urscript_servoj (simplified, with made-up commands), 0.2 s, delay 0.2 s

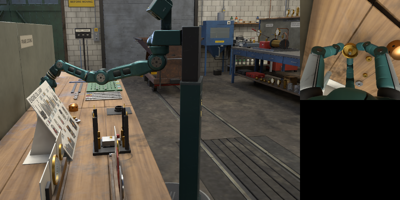R joints -5 68 43 15 -67 161, 754 93 83, 11 5 -99, -91 -40 -12, 34, tips 0 -25 152, 23 13 152, -21 12 152. Torso joints 518. Base. Camera -268 1701 517, 22 -95 -23, -97 -22 -1
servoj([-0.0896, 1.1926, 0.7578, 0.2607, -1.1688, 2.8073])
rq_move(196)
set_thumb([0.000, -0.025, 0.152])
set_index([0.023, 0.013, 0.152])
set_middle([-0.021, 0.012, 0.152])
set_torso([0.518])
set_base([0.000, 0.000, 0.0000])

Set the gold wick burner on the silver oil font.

servoj([-0.0895, 1.1875, 0.7562, 0.2614, -1.1626, 2.8056])
rq_move(222)
set_thumb([0.000, -0.013, 0.148])
set_index([0.009, 0.005, 0.146])
set_middle([-0.006, 0.003, 0.145])
set_torso([0.552])
set_base([0.000, 0.000, 0.0003])
